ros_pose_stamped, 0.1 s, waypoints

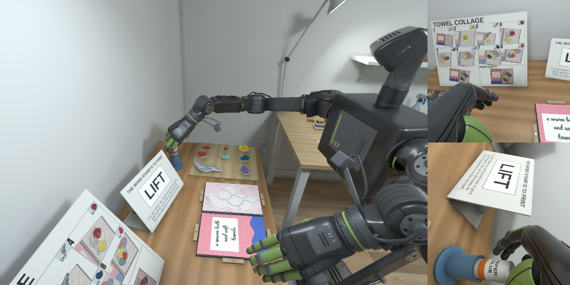R 681 -250 955, 42 -32 -85, 59 80 -1, 50, tips 15 14 124, 24 79 125, 6 79 125, -10 40 65, -22 39 59. L 449 298 1059, 11 -46 -88, -97 -25 1, 96, tips 15 12 123, 21 -106 124, 4 -106 125, -13 -107 122, -28 -104 102. Base. Camera 623 543 1454, -12 -85 -52, -99 12 3
right_pose: {position: {x: 0.6815, y: -0.2496, z: 0.9551}, orientation: {x: 0.299, y: 0.914, z: -0.092, w: 0.259}}
right_gripper: {position: 0.0500}
right_thumb: {thumb_x: 0.0151, thumb_y: 0.0142, thumb_z: 0.1243}
right_index: {index_x: 0.0237, index_y: 0.0789, index_z: 0.1254}
right_middle: {middle_x: 0.0061, middle_y: 0.0794, middle_z: 0.1252}
right_ring: {ring_x: -0.0100, ring_y: 0.0397, ring_z: 0.0654}
right_little: {little_x: -0.0216, little_y: 0.0387, little_z: 0.0591}
left_pose: {position: {x: 0.4493, y: 0.2979, z: 1.0588}, orientation: {x: 0.768, y: -0.593, z: 0.190, w: 0.150}}
left_gripper: {position: 0.0960}
left_thumb: {thumb_x: 0.0150, thumb_y: 0.0120, thumb_z: 0.1231}
left_index: {index_x: 0.0211, index_y: -0.1057, index_z: 0.1242}
left_middle: {middle_x: 0.0040, middle_y: -0.1062, middle_z: 0.1253}
left_ring: {ring_x: -0.0125, ring_y: -0.1069, ring_z: 0.1215}
left_little: {little_x: -0.0282, little_y: -0.1044, little_z: 0.1022}
base: {forward: 0.0000, left: 0.0000, turn_left: 0.000}

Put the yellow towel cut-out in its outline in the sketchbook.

right_pose: {position: {x: 0.6819, y: -0.2503, z: 0.9522}, orientation: {x: 0.305, y: 0.911, z: -0.091, w: 0.264}}
right_gripper: {position: 0.0488}
right_thumb: {thumb_x: 0.0152, thumb_y: 0.0171, thumb_z: 0.1243}
right_index: {index_x: 0.0237, index_y: 0.0765, index_z: 0.1255}
right_middle: {middle_x: 0.0061, middle_y: 0.0770, middle_z: 0.1252}
right_ring: {ring_x: -0.0101, ring_y: 0.0397, ring_z: 0.0655}
right_little: {little_x: -0.0213, little_y: 0.0386, little_z: 0.0583}
left_pose: {position: {x: 0.4491, y: 0.2981, z: 1.0590}, orientation: {x: 0.767, y: -0.592, z: 0.193, w: 0.154}}
left_index: {index_x: 0.0211, index_y: -0.1056, index_z: 0.1242}
base: {forward: -0.0003, left: 0.0003, turn_left: 0.000}
